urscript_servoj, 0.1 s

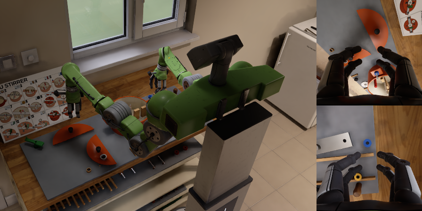R joints 6 62 -11 48 148 121 138, 694 -224 64, 2 17 -99, 100 -8 1, 37, tips 18 -27 147, 18 26 147, -18 26 147, -18 -27 146. L joints 16 28 70 14 121 146 -105, 600 348 202, 0 0 -100, 87 -50 0, 37, tips 18 27 147, 18 -26 147, -18 -26 147, -18 27 146. Torso joints 697. Base. Camera -630 787 1367, 60 -47 -65, -57 -82 7
servoj([0.1134, 1.0822, -0.1971, 0.8303, 2.5901, 2.1132, 2.4094]) # right
rq_move(180) # right
set_thumb([0.018, -0.027, 0.147]) # right
set_index([0.018, 0.026, 0.147]) # right
set_middle([-0.018, 0.026, 0.147]) # right
set_ring([-0.018, -0.027, 0.146]) # right
servoj([0.2848, 0.4911, 1.2166, 0.2523, 2.1154, 2.5553, -1.8334]) # left
rq_move(180) # left
set_thumb([0.018, 0.027, 0.147]) # left
set_index([0.018, -0.026, 0.147]) # left
set_middle([-0.018, -0.026, 0.147]) # left
set_ring([-0.018, 0.027, 0.146]) # left
set_torso([0.697])
set_base([0.000, 0.000, 0.0000])

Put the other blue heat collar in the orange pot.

servoj([0.0875, 1.0731, -0.1883, 0.8461, 2.5763, 2.1373, 2.4066]) # right
rq_move(179) # right
set_index([0.018, 0.027, 0.147]) # right
set_middle([-0.018, 0.026, 0.146]) # right
servoj([0.2837, 0.4982, 1.2063, 0.2528, 2.1176, 2.5523, -1.8302]) # left
rq_move(181) # left
set_thumb([0.018, 0.026, 0.147]) # left
set_base([0.000, 0.000, 0.0003])
